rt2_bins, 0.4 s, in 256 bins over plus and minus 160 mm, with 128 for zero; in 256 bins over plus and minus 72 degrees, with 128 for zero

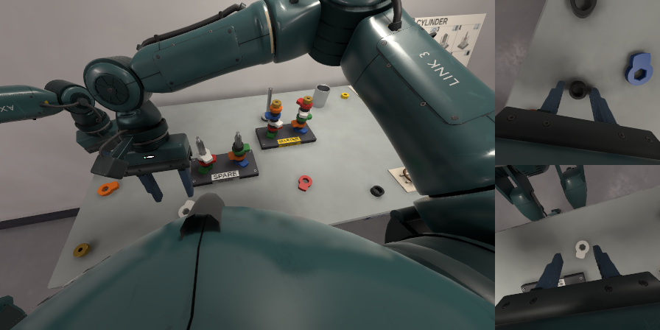R 289 105 114, -29 0 -96, 2 100 -1, 54. L 507 298 16, 1 0 -100, 34 -94 0, 46. Base. Head -11 53. Camera 101 -14 426, 59 -12 -80, -20 -98 0

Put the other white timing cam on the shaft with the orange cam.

0 124 130 81 128 133 118 129 128 128 128 128 128 128 148 128 128 128 128 128
